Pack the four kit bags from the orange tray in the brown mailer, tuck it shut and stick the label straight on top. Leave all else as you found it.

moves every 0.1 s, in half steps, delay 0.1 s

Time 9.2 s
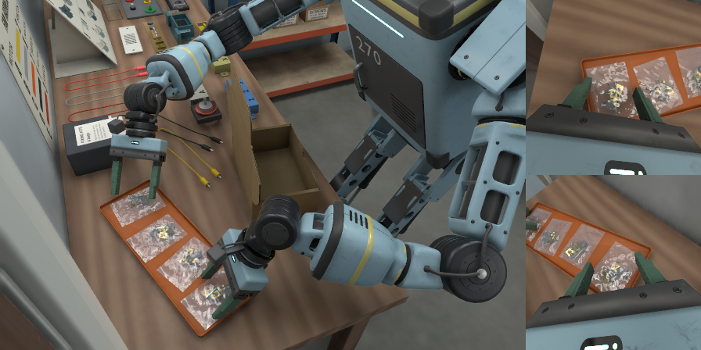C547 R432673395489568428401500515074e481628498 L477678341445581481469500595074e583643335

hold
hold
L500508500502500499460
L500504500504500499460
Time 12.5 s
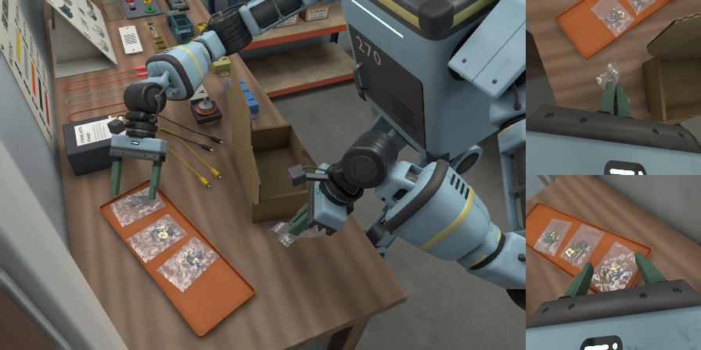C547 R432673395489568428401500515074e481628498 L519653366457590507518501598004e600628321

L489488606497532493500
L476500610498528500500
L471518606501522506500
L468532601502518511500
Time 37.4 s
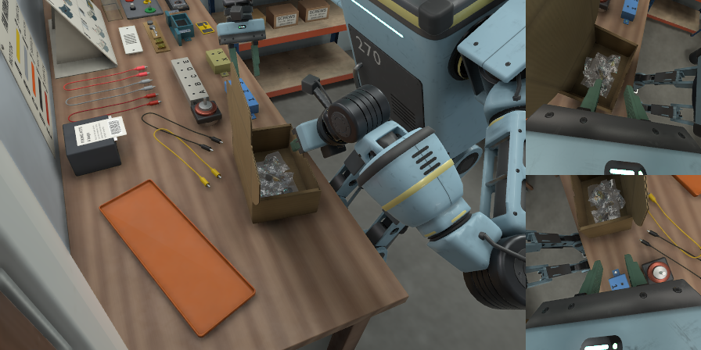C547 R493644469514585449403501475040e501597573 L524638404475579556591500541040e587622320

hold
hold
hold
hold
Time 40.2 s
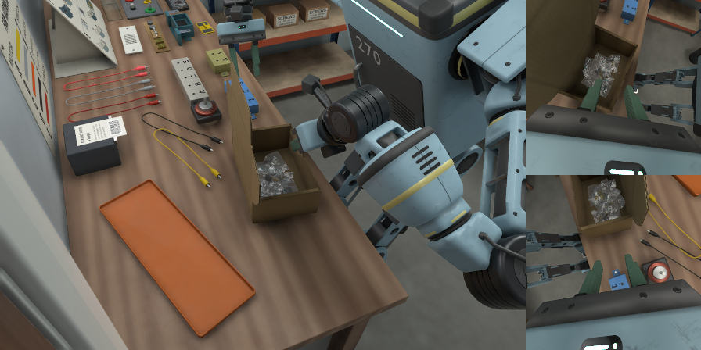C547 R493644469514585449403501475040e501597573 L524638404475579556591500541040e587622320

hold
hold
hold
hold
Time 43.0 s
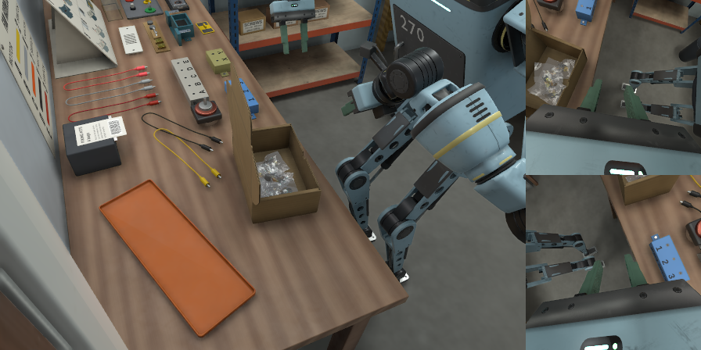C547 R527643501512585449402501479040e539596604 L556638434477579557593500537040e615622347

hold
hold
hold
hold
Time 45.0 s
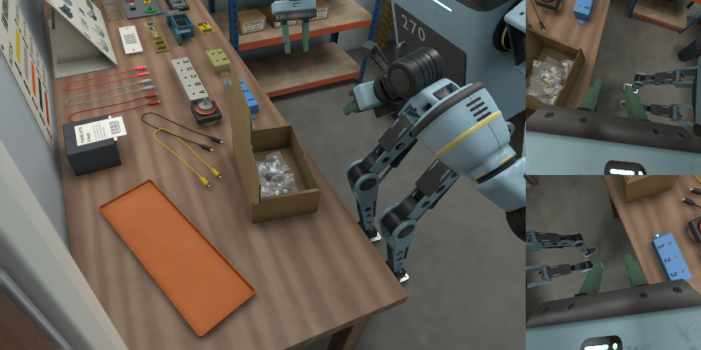C547 R527644500512585449402501479040e538597604 L555638434477579557593500537040e615622347

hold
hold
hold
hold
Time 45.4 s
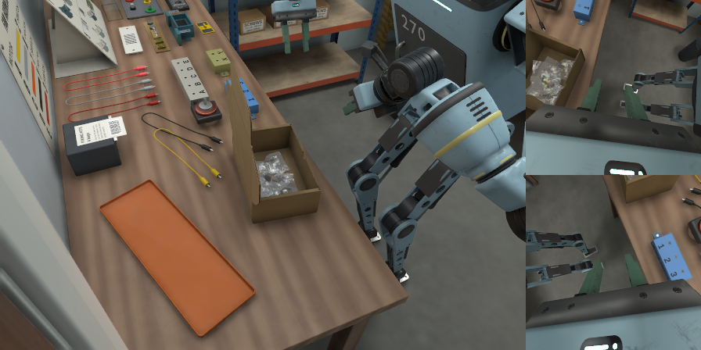C547 R527644500512585449402501479040e538597604 L555638434477579557593500537040e615622347

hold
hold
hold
R480492457494504499500 L464492475506492503500
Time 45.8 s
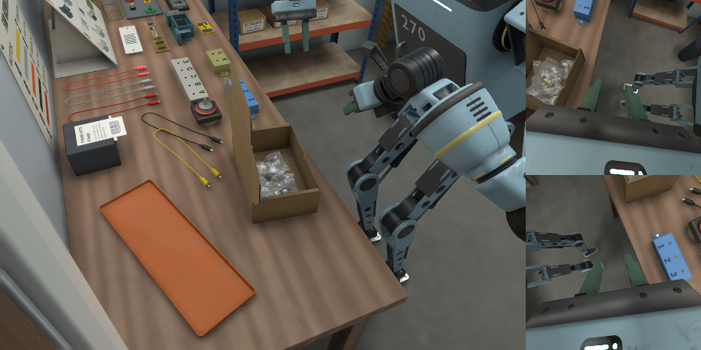C547 R527644500512585449402501479040e538597604 L555638434477579557593500537040e615622347

R457484414488508500500 L428484450511484506500
R435476402484512499500 L413482434509482506500
R425472412482514499500 L417480433505484505500
R419468425484512499500 L421476436503486505500
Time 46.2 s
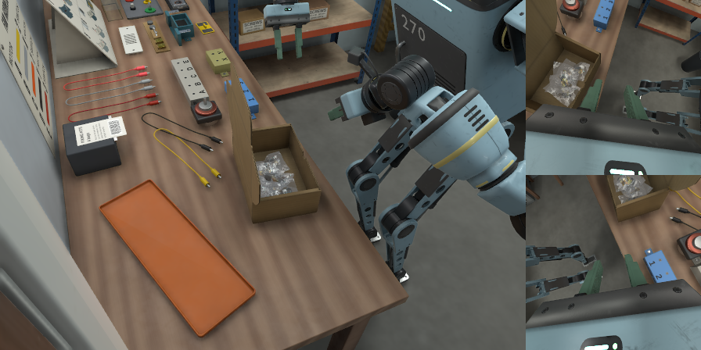C547 R516640484509580441401501486040e526602591 L540635423469575559588500547040e615621347

R414468431488508500500e455504436 L423476434502488502500
R411466432494508501500 L426476431500490502500
R410468436500508500500 L429478425
R412470438504506501500 L435476424498496500500
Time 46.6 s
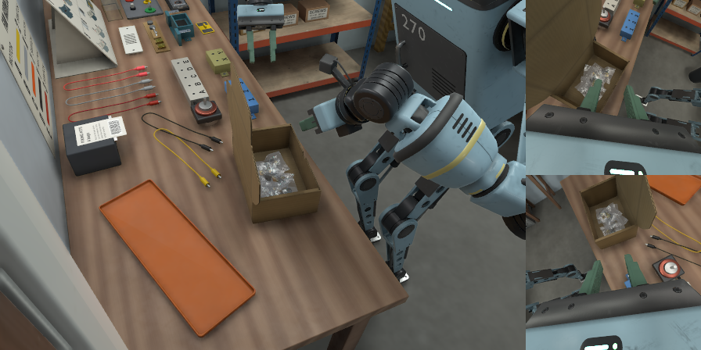C547 R498633468506576435400501492040e516602575 L524630409463574557585501553040e609618348

R416472437508506502500 L439470423496498499500
R441490434512504502500 L446470422494504499500
R468506435514500503500 L449474417493508497500
R487510459 L446486418493510495500
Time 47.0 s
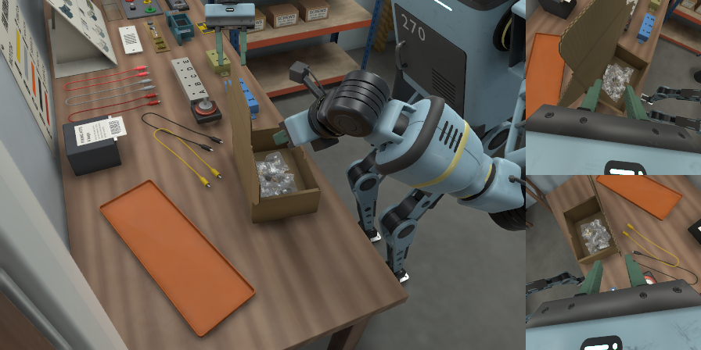C547 R483630454504580441400501495040e509600556 L511625392465576555585502552040e599612350

R496504487504500501500 L445502424491514494500
L457526437491518494500
L473540452491518494500
L489532471
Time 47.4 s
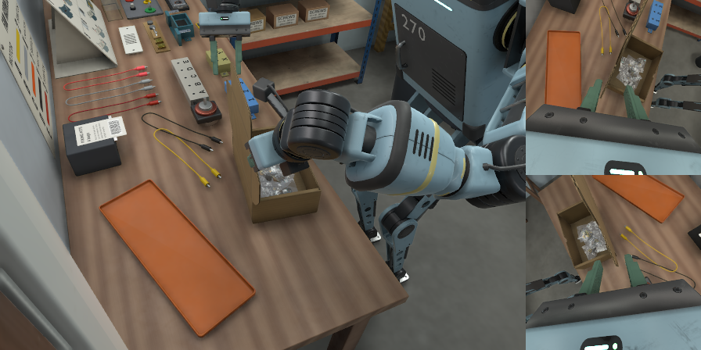C547 R482630451503582443400501495040e508599553 L501627377475580554591500542040e587606356

L498512489496502499500
L500502498498500500500
hold
hold
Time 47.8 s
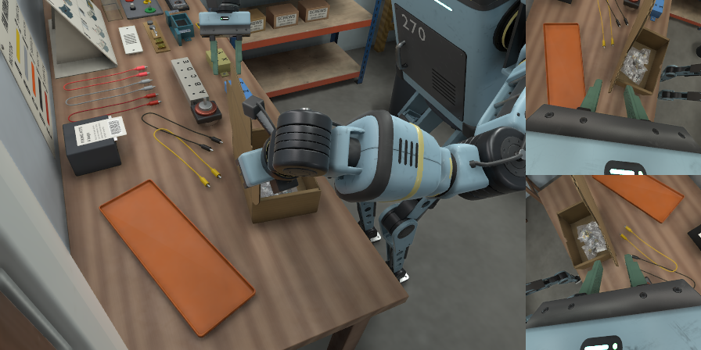C547 R482630451503582443400500495040e508599553 L500629374478582553592500539040e586605356

hold
hold
L500500498
hold
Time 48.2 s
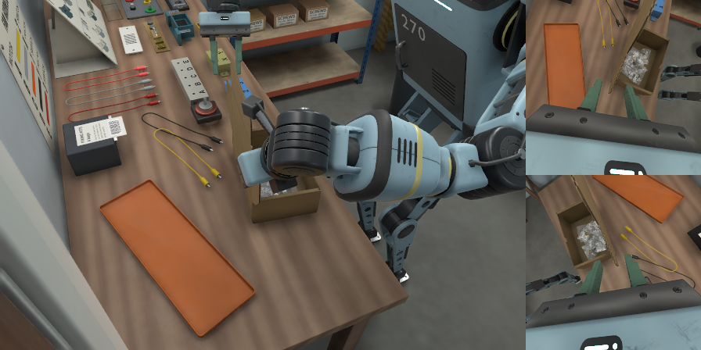C547 R482630451503582443400500495040e508600553 L500629374478582553592500539040e586605356

hold
hold
hold
hold
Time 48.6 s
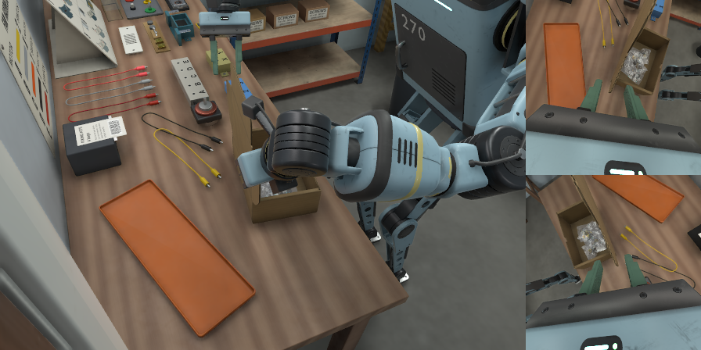C547 R482630451503582443400500495040e508600553 L500630374478582553592500539040e586605356

hold
hold
hold
hold
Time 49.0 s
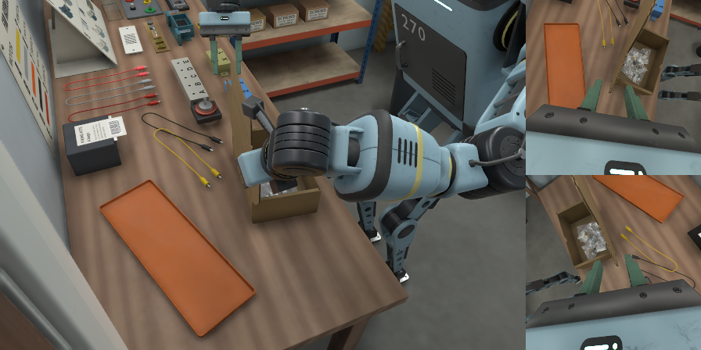C547 R482630451503582443400500495040e508600553 L500629374478582553592500539040e586605356

hold
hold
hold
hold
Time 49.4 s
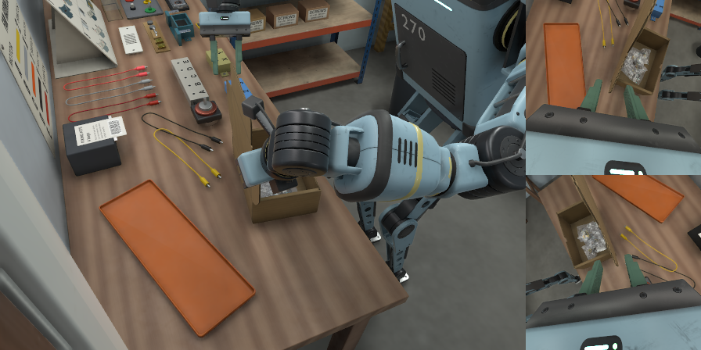C547 R482630451503582443400500495040e508599553 L500629374478582553592500539040e586605356

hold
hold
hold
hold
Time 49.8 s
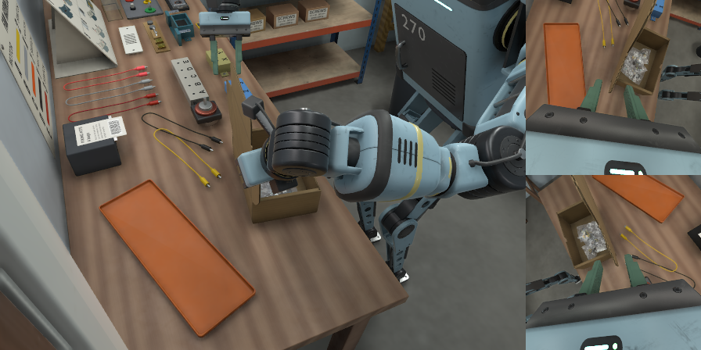C547 R482630451503582443400500495040e508599553 L500630374478582553592500539040e586605356

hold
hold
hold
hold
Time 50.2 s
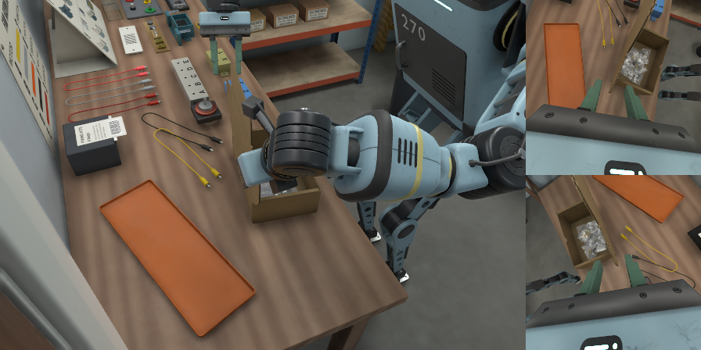C547 R482630451503582443400500495040e508600553 L500629374478582553592500539040e586605356

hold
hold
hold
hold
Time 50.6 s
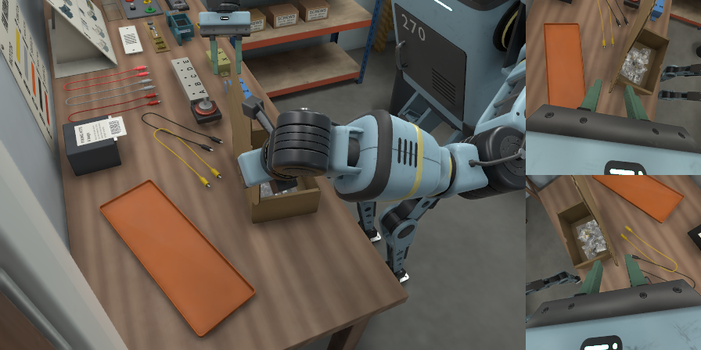C547 R482630451503582443400500495040e508599553 L500629374478582553592500539040e586605356

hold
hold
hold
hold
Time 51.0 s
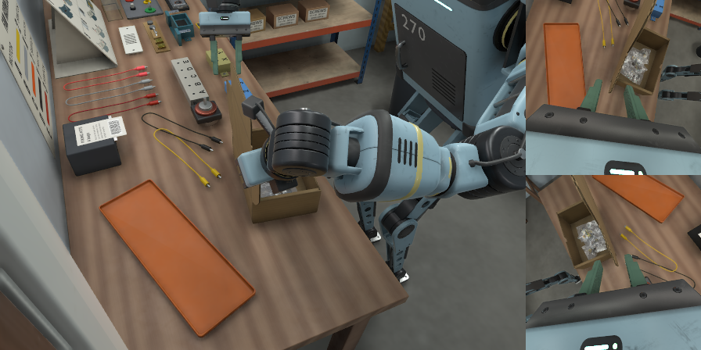C547 R482630451503582443400500495040e508600553 L500629374478582553592500539040e586605356

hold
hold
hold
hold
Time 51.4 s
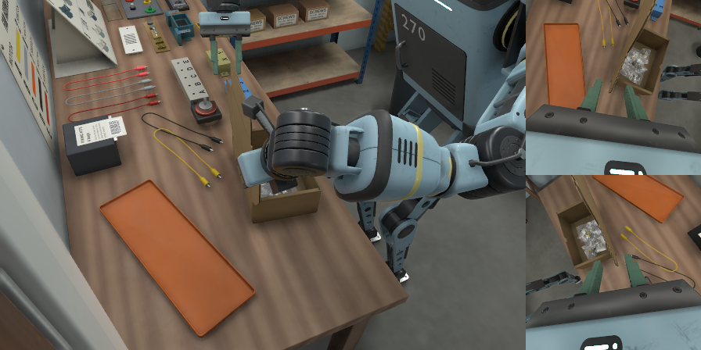C547 R482630451503582443400500495040e508600553 L500629374478582553592500539040e586605356

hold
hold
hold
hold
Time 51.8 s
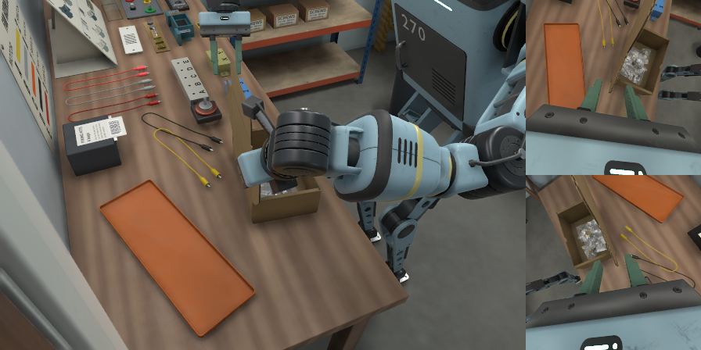C547 R482630451503582443400500495040e508600553 L500629374478582553592500539040e586605356

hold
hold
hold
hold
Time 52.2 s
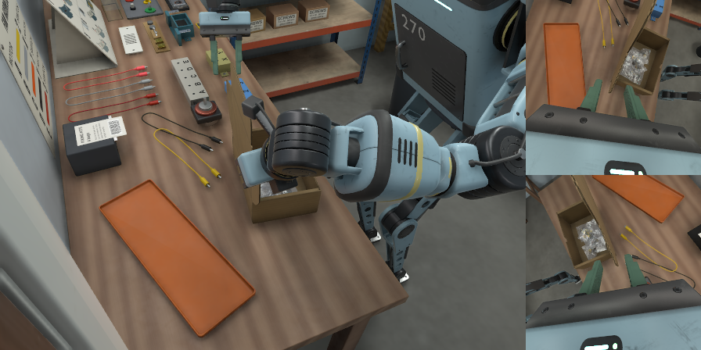C547 R482630451503582443400500495040e508599553 L500629374478582553592500539040e586605356

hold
R503520486 L496518511
R507540473 L494536521
R510546469 L493542525
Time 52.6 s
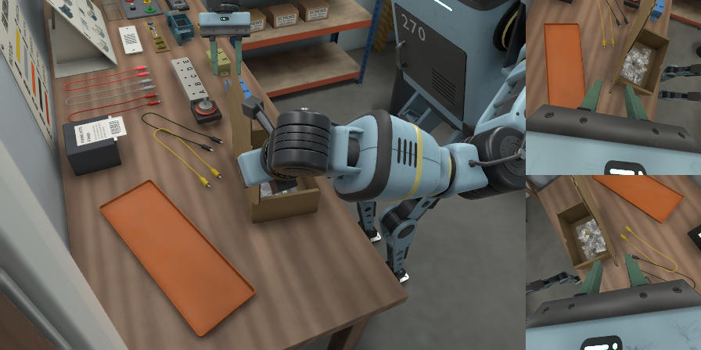C547 R483633449503582443400500495040e508602551 L499632376478582553592500539040e586607357

R507534475 L494532521
R505520487e498502491 L497518516
hold
R500500500 L500500500
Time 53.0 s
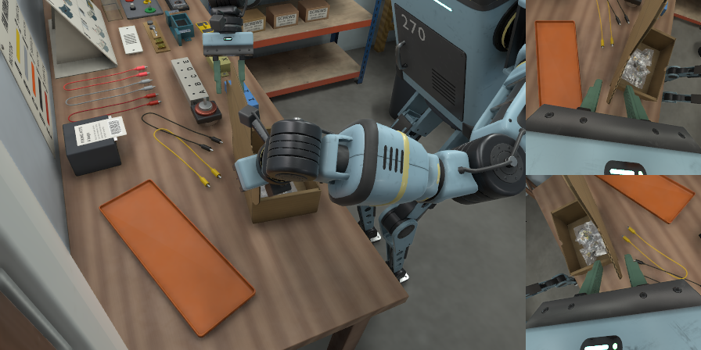C547 R484640445503582443400500495040e508603549 L498638380478582553592500539040e586610358

hold
hold
hold
hold
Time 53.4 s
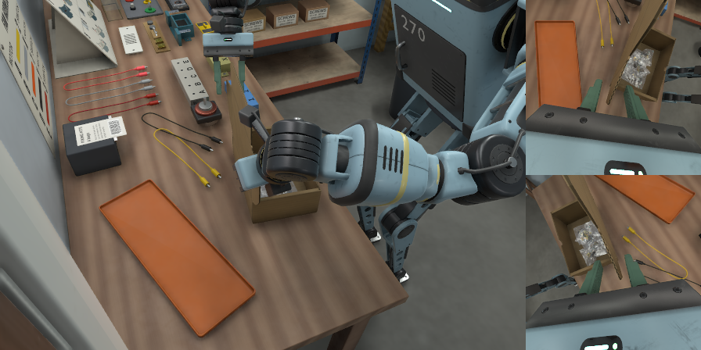C547 R484640445503582443400500495040e508603549 L498638379478582553592500539040e586610358

R500500500500500500460 L500500500500500500460
hold
hold
hold
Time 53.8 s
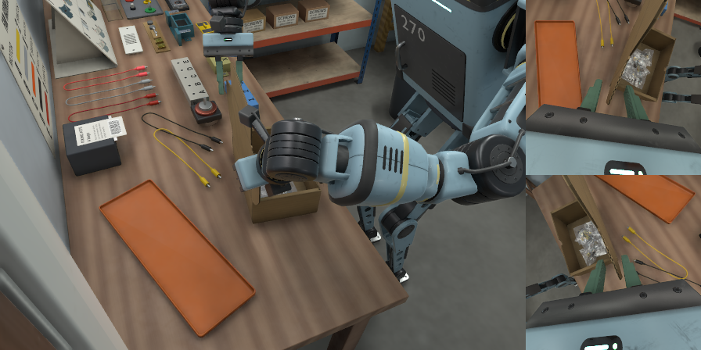C547 R484640445503582443400500495015e508603549 L498638379478582553592500539040e586610358

hold
hold
hold
hold
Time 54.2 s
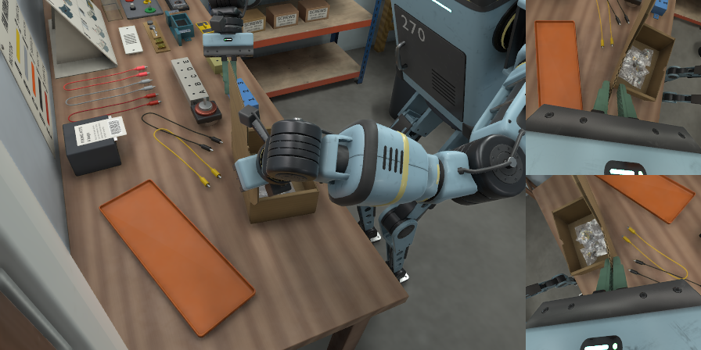C547 R484639445503582443400500494002e508603549 L498638379478582553592500539004e586610358

L500500500500498500500
R508500500500512500500 L507500503500486500500
R518500501500530500500 L517500507498470500500
R520500500500538500500 L519500510498462500500
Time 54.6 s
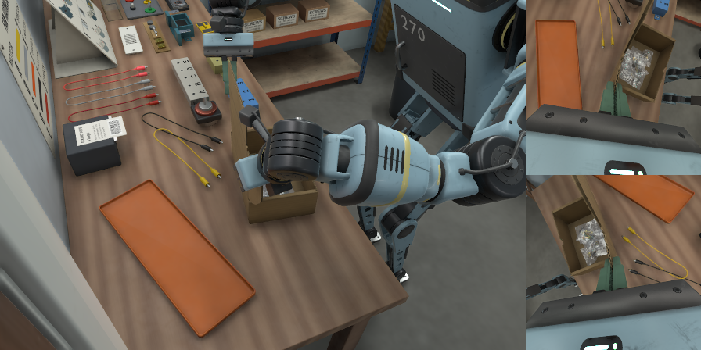C547 R485639445499582443400500501002e508602551 L499638380474582551589500545002e590612355

R517500497500538498500 L515502509500462500500
R513500496500538498500 L509502508500462500500
R511502494500540498500 L507502507500460498500
R511502494500540498500 L507502507500460498500
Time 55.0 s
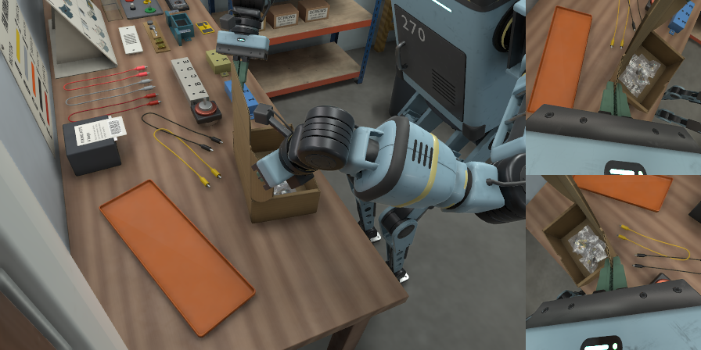C547 R488639445483582445405500530002e508602551 L502638382460582542572500569002e599615350

R511502494500538498500 L507502507498462498500
R509502494500538498500 L506502509498462498500
R510502492500540498500 L504504509500460498500
R510504492500540498500 L504504509500460498500
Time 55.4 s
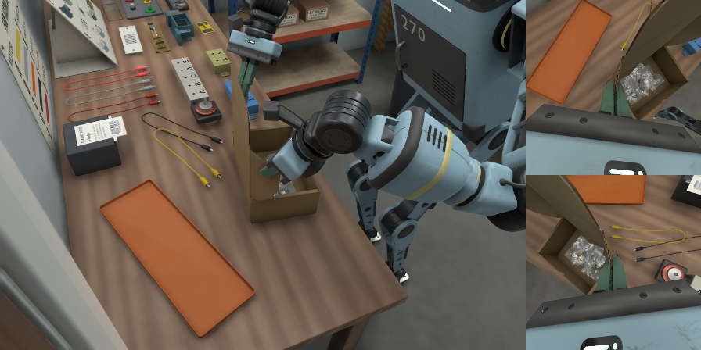C547 R490639443468582452417500556002e507602546 L504638384450582528549500587002e603616349

R508504491500538498500 L504504509500460498500
R508504491500538498500 L502504509500462498500
R506506489500540498500 L502506511500462498500
R506506489500540498500 L500506510498460498500
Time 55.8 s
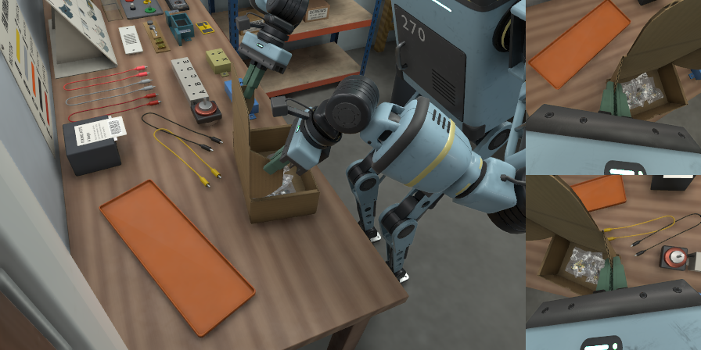C547 R492639442455581463437500578002e507603537 L505637386443581513522500597002e603617349

R504506489501538496500 L500506510500460498500
R504508489501538496500 L498508510500460498500
R504508489501538496500 L498510510500462498500
R512512490500532498500 L506512509500468498500
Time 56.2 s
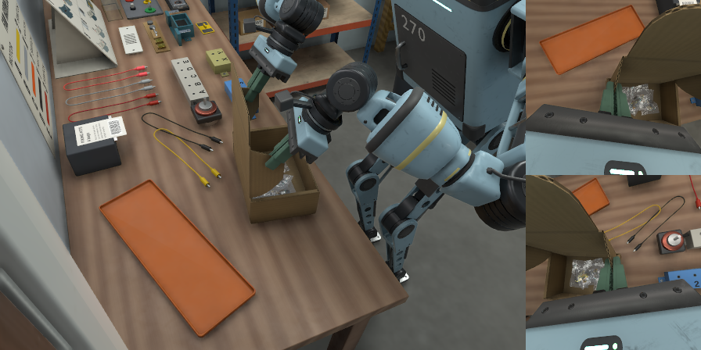C547 R494639439446581478462500593002e508603526 L505637389442581496493500600002e598619352

R521516496500524498500e506502467 L518518512500474498500
R534524502500514500500 L533524510500484500500
R544530506499504504500e503508494 L541530510499494504500
R547536509497500506500e500500498 L543536508497500506500
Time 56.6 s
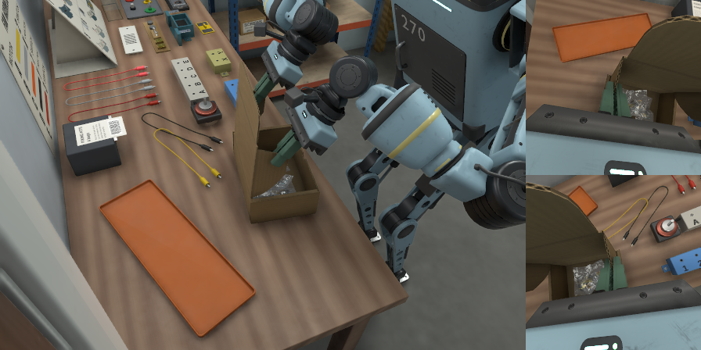C547 R499641439440579487477499597003e509604520 L509640391440579486477500597003e601622352

R545538509495500507500e500492498 L541540508497500507500
R541542508496500509500e499492494 L537544507494500509500
R539544508496498509500e503492486 L533544506494500511500
R527534507497498506500e502498492 L524536505
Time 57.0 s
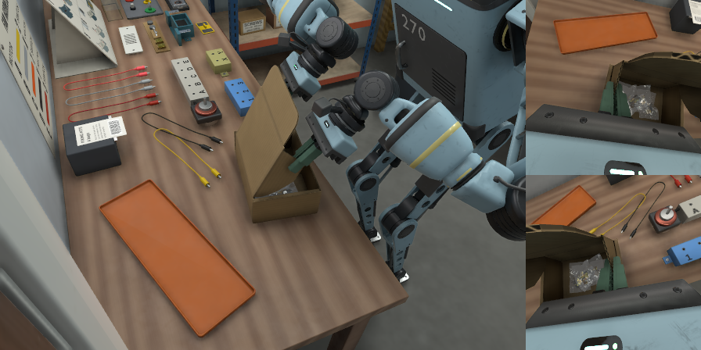C547 R507648441432572485478499598003e510601518 L518646393432571485478499597003e612626350

R514518503 L508518500498498498500
L500510498
hold
hold
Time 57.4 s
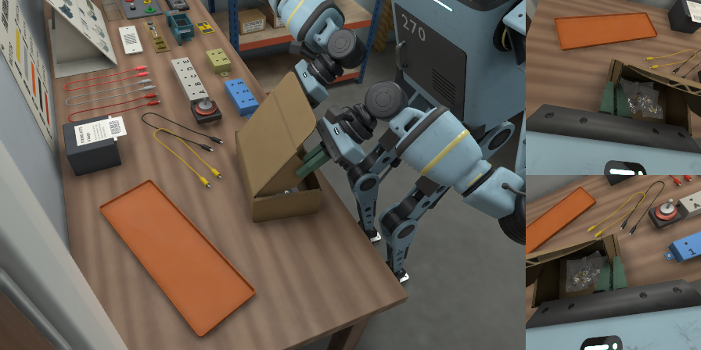C547 R509651441429569484478500598002e510601517 L520649394430569484477499597002e614627350

hold
hold
hold
hold
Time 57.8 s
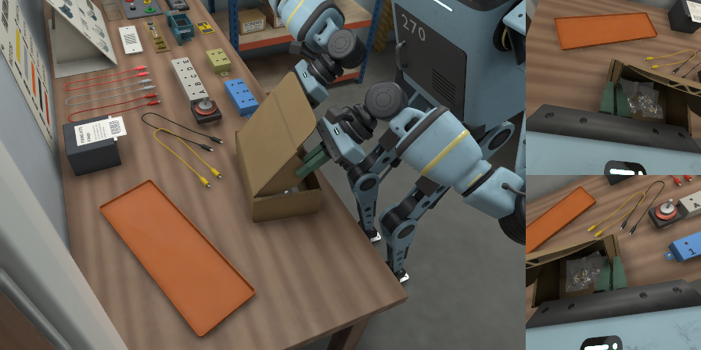C547 R509651441429569484478500598002e510601517 L520649394430569485477499597002e614627350

hold
R502506500
hold
hold
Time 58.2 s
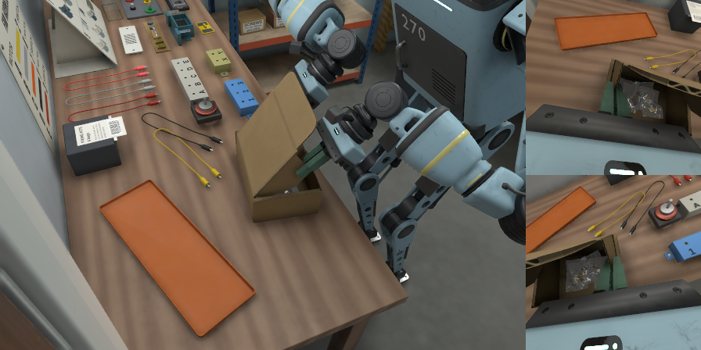C547 R509651441429569484478500598002e510601517 L520649394430569485477499597002e614627350

hold
hold
hold
hold
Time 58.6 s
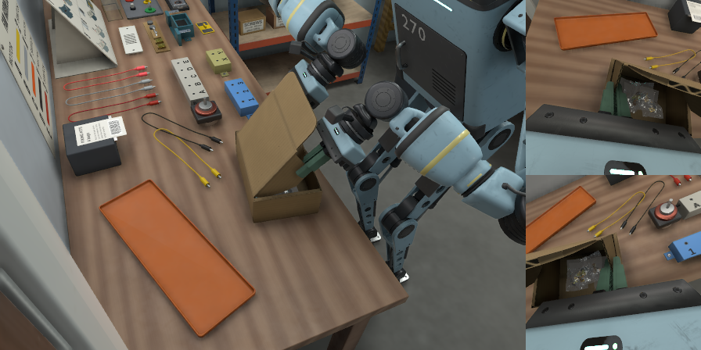C547 R509651441430569484478500598002e510601517 L520649394430569485477499597002e614627350

hold
hold
hold
hold
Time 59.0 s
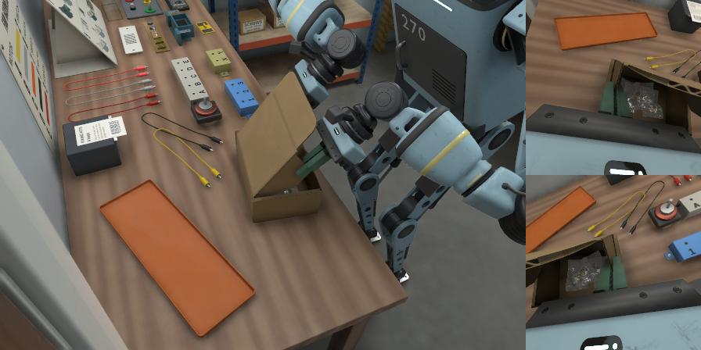C547 R509651441430569484478500598002e510601517 L520649394430569485477499597002e614627350

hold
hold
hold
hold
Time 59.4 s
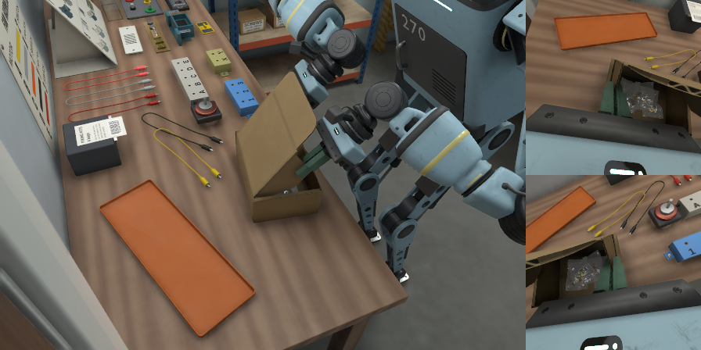C547 R509651441430569484478500598002e510601517 L520649394430569485477499597002e614627350

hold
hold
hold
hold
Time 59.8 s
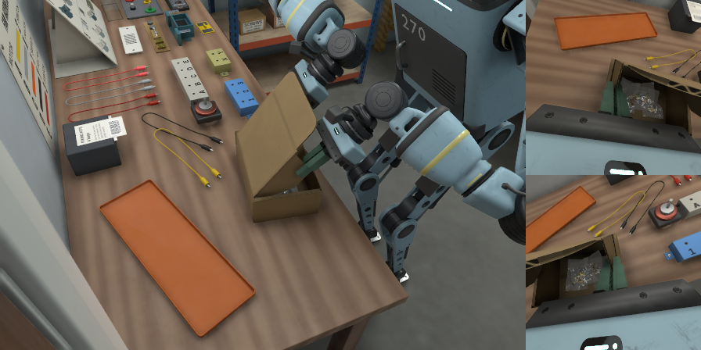C547 R509651441430569484478500598002e510601517 L520649394430569485477499597002e614627350

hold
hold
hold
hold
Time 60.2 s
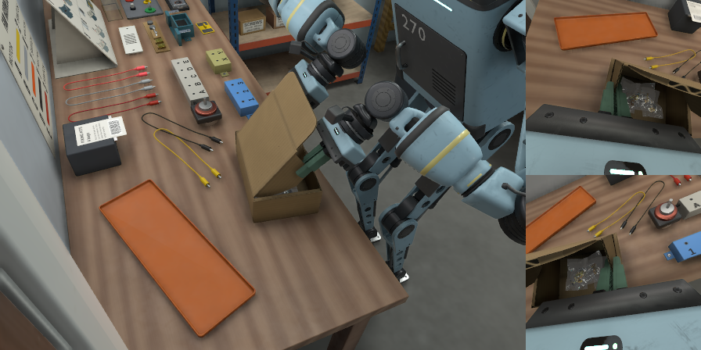C547 R509651441430569484478500598002e510601517 L520649394430569485477499597002e614627350

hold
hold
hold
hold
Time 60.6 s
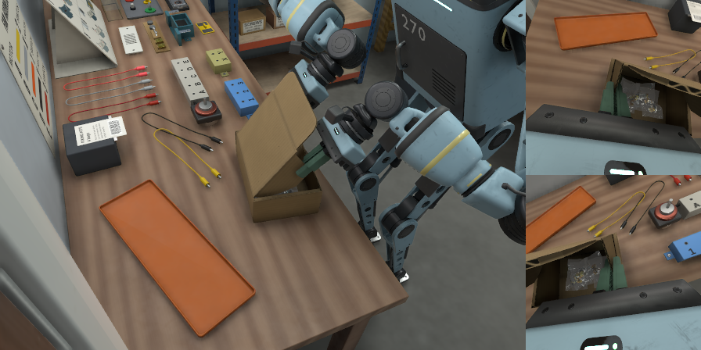C547 R509651441430569484478500598002e510601517 L520649394430569485477499597002e614627350

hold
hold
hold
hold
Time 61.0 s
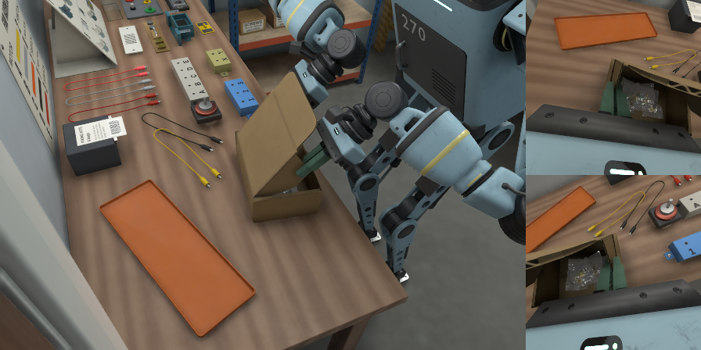C547 R509651441430569484478500598002e510601517 L520649394430569485477499597002e614627350

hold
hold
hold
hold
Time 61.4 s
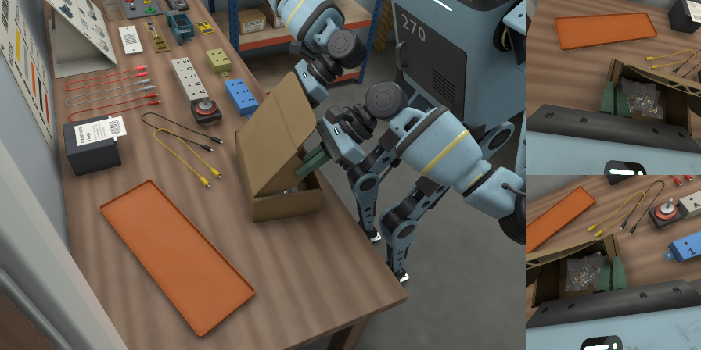C547 R509651441430569484478500598002e510601517 L520649394430569485477499597002e614627350

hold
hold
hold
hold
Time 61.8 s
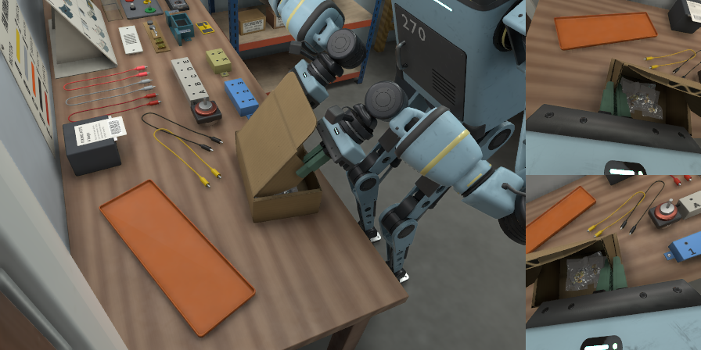C547 R509651441430569484478500598002e510601517 L520649394430569485477499597002e614627350

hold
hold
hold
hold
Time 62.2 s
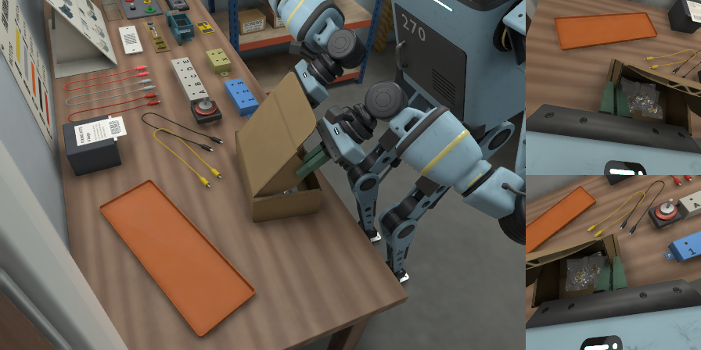C547 R509651441430569484478500598002e510601517 L520649394430570485477499597002e614627350

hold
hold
L498508498499500496510
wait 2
L498500500
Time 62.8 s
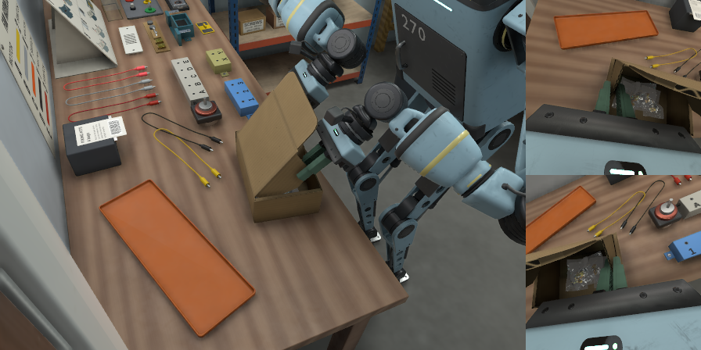C547 R509651441430569484478500598002e510601517 L520650394431570484478499597012e613627350

L504494501
R501506504e497492506 L522474504
R501506506e497486506 L540454506500504500500
L548450495500512500500
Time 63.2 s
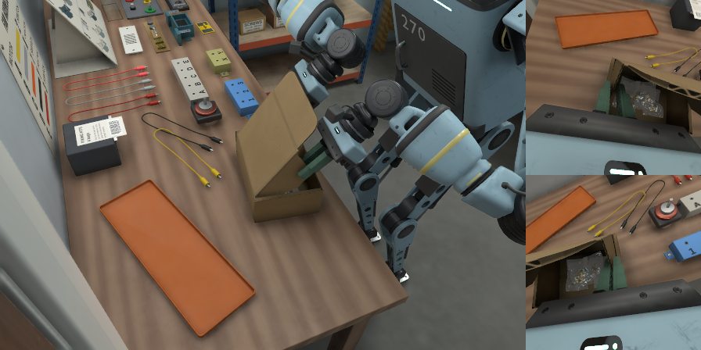C547 R509651442430569484477500597002e509599517 L523646394431571484478500598012e615625348

L541454477500518500500
L519452465500526498500
L493440462500534500500
L467426471500538500500
